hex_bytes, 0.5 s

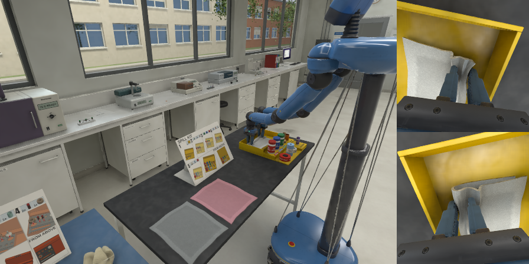R 514 795 1751, 3 100 -3, 74 -4 -67, 22. L 393 795 1619, 3 100 -2, -74 4 67, 22. Base. Camera 832, -1 39 92, 100 3 0

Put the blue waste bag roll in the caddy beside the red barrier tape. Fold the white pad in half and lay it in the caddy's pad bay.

8087A28008E780A800C4E7FC8578057237F57FCC56800800800
